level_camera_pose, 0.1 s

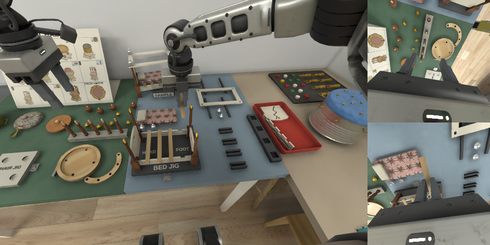R -6 338 387, 2 100 0, 99 -2 10, 11. L -310 237 301, 0 100 0, 10 0 -99, 59. Base. Head -6 49. Camera 444, 0 75 66, 100 0 0
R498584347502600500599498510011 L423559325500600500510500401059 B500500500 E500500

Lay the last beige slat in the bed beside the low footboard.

R497584336504600501599496510000
